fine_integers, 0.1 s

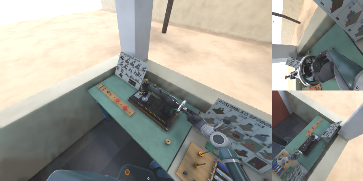R 512 -237 228, 50 87 -1, 67 -39 -63, 32, tips 15 24 124, 24 72 125, 6 71 125, -10 40 60, -21 40 54. Base. Head 13 49. Camera 128 11 799, 65 15 -75, 22 -98 0
51213,-23668,22842,-16619,-3001,-10858,3228,1461,2415,12414,2404,7167,12529,632,7118,12502,-952,4007,6034,-2112,3960,5449,0,0,0,2238,8468

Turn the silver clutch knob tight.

51243,-23641,22787,-16307,223,-7937,1718,1656,4208,11914,2286,6337,12385,640,6268,12210,-954,4064,5774,-2112,4064,5247,6,17,3,2217,8471
